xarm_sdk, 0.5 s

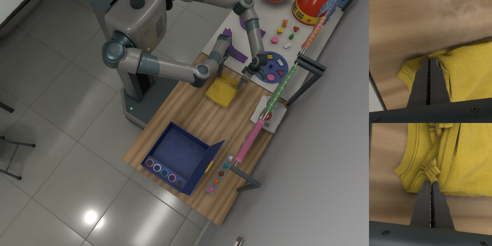R 471 196 35, 21 -31 -93, -1 -95 31, 3. L 618 193 36, -14 -30 -94, 0 -95 30, 2. Base. Camera 707 -628 1586, -15 26 -95, 84 54 1
right.set_servo_cartesian([470.5, 195.8, 35.2, 161.5, -11.9, 3.4])
right.set_gripper_position(22)
left.set_servo_cartesian([618.3, 193.1, 36.2, 162.1, 7.5, -2.7])
left.set_gripper_position(14)
base.move(0.0, 0.0, 0.0)

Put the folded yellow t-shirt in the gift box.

right.set_servo_cartesian([471.2, 210.0, 33.0, 166.6, -11.9, 2.3])
right.set_gripper_position(130)
left.set_servo_cartesian([618.3, 207.7, 33.8, 167.0, 7.7, -2.0])
left.set_gripper_position(134)
base.move(0.0, -0.1, 0.0)
